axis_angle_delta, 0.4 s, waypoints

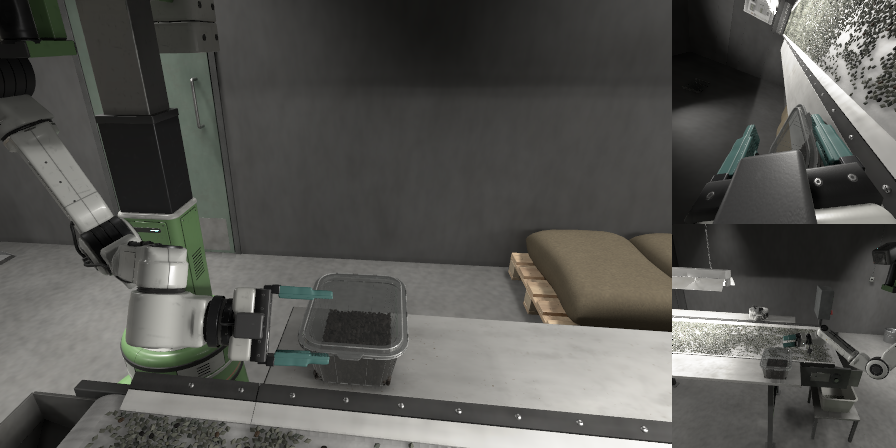R 563 641 1039, -17 98 -11, 55 1 -83, 76. Camera 1013 731 1406, -90 -13 -42, -14 99 -2

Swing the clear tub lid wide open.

position: -2.3 1.7 -3.5; rotation: 0.17 -0.96 -0.22 15.1
